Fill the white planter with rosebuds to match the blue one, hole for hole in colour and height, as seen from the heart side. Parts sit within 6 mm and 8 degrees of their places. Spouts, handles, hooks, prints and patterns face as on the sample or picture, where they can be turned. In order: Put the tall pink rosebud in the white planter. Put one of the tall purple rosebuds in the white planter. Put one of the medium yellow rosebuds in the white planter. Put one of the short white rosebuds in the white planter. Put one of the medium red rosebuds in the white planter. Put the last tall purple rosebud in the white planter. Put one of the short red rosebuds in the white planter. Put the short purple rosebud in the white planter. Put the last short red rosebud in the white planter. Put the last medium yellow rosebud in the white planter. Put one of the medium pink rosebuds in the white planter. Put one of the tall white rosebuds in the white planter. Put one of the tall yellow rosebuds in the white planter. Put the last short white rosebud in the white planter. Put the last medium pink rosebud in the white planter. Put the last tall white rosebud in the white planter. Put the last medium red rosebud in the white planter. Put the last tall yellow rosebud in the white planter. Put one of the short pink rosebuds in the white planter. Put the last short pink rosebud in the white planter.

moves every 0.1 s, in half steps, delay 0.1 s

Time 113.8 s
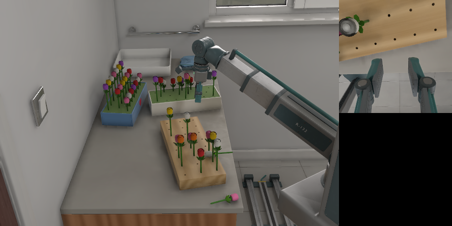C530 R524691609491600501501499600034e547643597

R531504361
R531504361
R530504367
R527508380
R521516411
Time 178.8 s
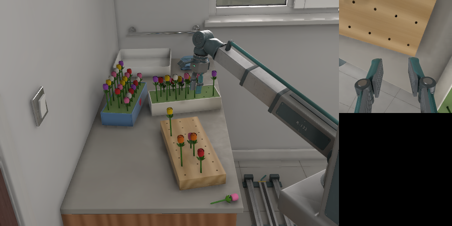C530 R523690628486599491450501587034e547643616

R503510366500500496500
R503510366500500496500
R503510366502500497500
R503510366502500497500
R503508366502500497500
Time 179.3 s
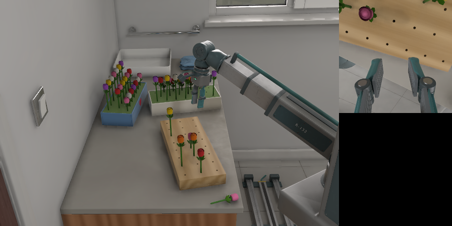C530 R523693599489599492450501587034e547646590

R500508367502498497500
R500508367
R500508367501500498500
R500508367501500498500
R499510366501500498500
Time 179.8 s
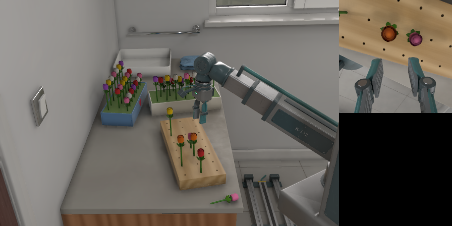C530 R523694571491599494450500587034e548648563

R498512370501500498500
R498518379
R498522402
R499526433
R499522465
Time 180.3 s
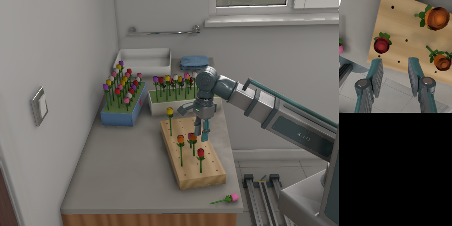C530 R522697544492600496450500587034e549651540

R499512486
hold
hold
hold
R498514499
R497528498
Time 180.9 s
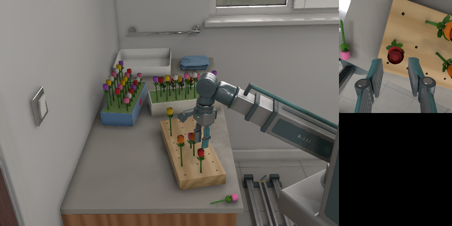C530 R522700540492600495450500587034e549653537

R498542496
R499546497
R501542498
R500536500
R500522500
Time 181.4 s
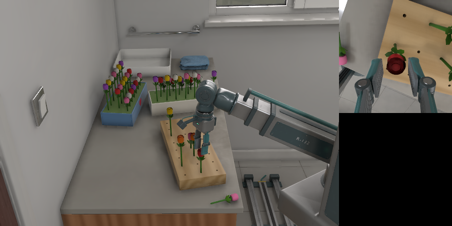C530 R522708539492600495450500587034e549660536

R500512500500500500489
R500504500
hold
hold
hold
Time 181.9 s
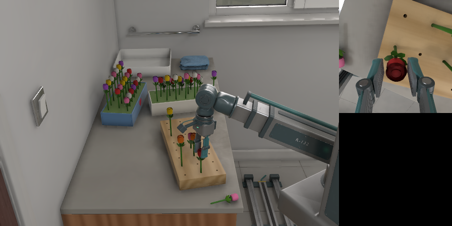C530 R522711539492600495450500587028e549662536

hold
R500498500
R500486500500500500497
R500468500
R500438500
R500416504
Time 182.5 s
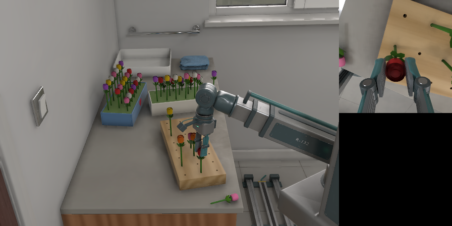C530 R522709539492600495450500587025e549661536

R503410518501500503500
R509422540502498504500
R517446574504490505500
R523466605507478504500
R524482627508466502500
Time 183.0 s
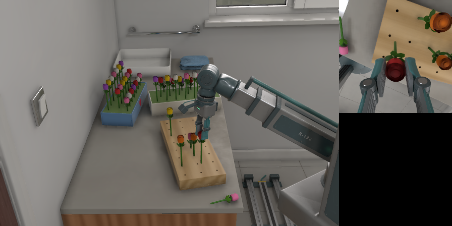C530 R523692545490599496449498586025e550647540

R524490636509456501500
R521494636510450499500
R518494637511446497500
R516492638509442496500
R513490639509438496500
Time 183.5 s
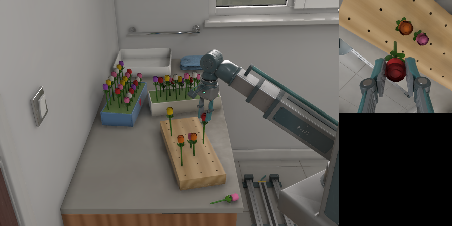C530 R528690573490600499425493566025e553644563

R513488639510434494500
R513486639510432494500
R513486639508430493500
R511486638507428492500
R511488638507428492500
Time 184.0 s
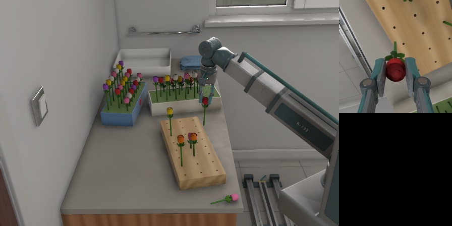C530 R531687602494600501403494524025e552641587

R511486638505426491500
R511486638504426493500
R511486638502426492500
R509488637501428494500
R509490637500430493500
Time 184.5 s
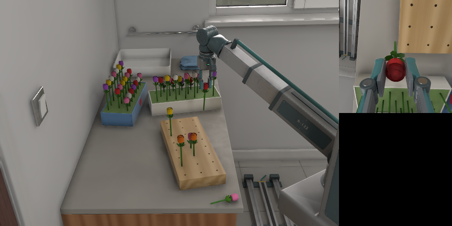C530 R534684631498600502404499470025e550637614

R511490638500432493500
R513490639500434493500
R513492639499436495500
R511494638496440495500
R511498638496444495500
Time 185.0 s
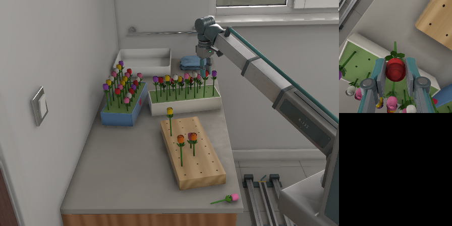C530 R536682661503600501430502428025e549634642

R512502636494450494500
R515508635494456494500
R514518632493462496500
R513534623493476496500
R510548603493488496500
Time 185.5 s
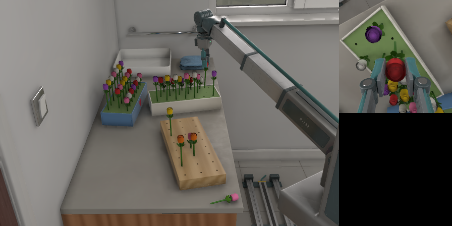C530 R539683690507600497461500408025e548634671

R507552568
R504546537
R502528513
hold
hold
